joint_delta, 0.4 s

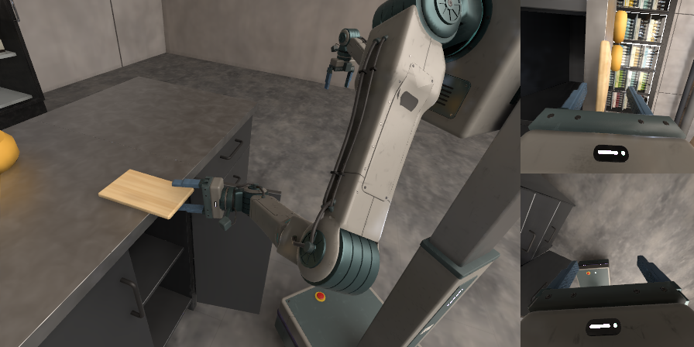R joints 46 0 66 0 -112 0, 725 -239 546, 0 0 -100, 0 -100 0, 110. L joints -34 32 102 -67 -65 24, 325 605 429, 53 84 -8, 5 7 100, 74. Torso joints 896. Camera -288 718 951, 70 -41 -58, -44 -89 10

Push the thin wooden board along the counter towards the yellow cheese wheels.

R502500495500502500500 L338690644677490530526
